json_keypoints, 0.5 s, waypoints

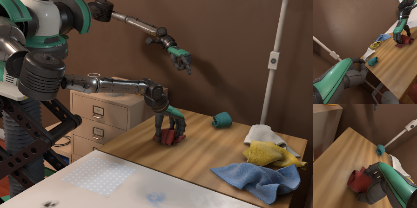R 549 -7 199, 2 2 -100, 47 88 3, 50, tips 15 13 125, 21 78 125, 4 79 126, -13 75 122, -28 77 109. L 522 373 330, 28 -19 -94, -77 54 -34, 0, tips 33 -78 94, 29 -110 121, 6 -41 64, -10 -37 59, -22 -38 54. Base. Camera 748 -1023 670, -22 92 -33, 97 25 7
{"right": {"points": [546.5, -9.8, 319.2, 532.5, -37.8, 198.2, 565.2, 24.1, 200.4], "thumb": [15.0, 13.3, 124.8], "index": [20.9, 77.8, 125.4], "middle": [4.1, 78.9, 125.6], "ring": [-12.7, 75.2, 121.8], "little": [-27.6, 77.0, 109.1]}, "left": {"points": [488.1, 396.2, 442.4, 514.0, 378.2, 326.2, 529.4, 367.4, 333.0], "thumb": [32.9, -78.5, 94.4], "index": [28.7, -110.2, 121.1], "middle": [5.6, -40.5, 64.2], "ring": [-10.1, -37.4, 59.1], "little": [-21.9, -37.9, 54.4]}, "base": [0.0, 0.0, 0.000]}

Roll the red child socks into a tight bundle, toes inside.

{"right": {"points": [546.4, -9.8, 319.2, 535.5, -31.7, 198.4, 562.0, 18.2, 200.1], "thumb": [15.1, 20.0, 124.6], "index": [20.9, 71.3, 124.4], "middle": [4.2, 72.2, 124.8], "ring": [-12.7, 68.9, 121.8], "little": [-27.6, 70.2, 109.1]}, "left": {"points": [488.5, 395.5, 442.7, 514.5, 377.5, 326.5, 529.8, 366.7, 333.3], "thumb": [32.9, -78.4, 94.4], "index": [28.3, -109.8, 121.8], "middle": [5.5, -40.6, 64.1], "ring": [-10.2, -37.6, 58.8], "little": [-21.7, -38.0, 54.5]}, "base": [0.8, -0.2, 0.000]}
